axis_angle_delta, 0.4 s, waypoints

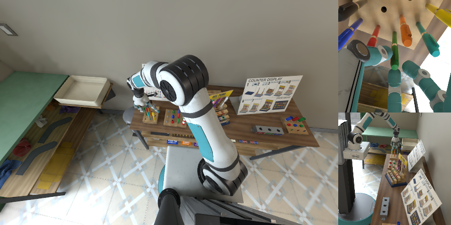R 448 424 142, 0 0 -100, -85 52 0, 21, tips 0 -18 146, 111 -36 131, 11 15 146, -11 15 147, -113 -37 129. Base. Camera 9 196 843, 51 5 -86, 10 -99 0

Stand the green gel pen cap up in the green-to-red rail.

position: 0.0 0.0 0.0; gripper: 0.6; thumb: 0.0 0.7 0.0; index: 0.2 -0.1 -0.2; middle: -0.5 -0.7 0.0; ring: 0.5 -0.6 0.0; little: 0.0 0.0 0.0
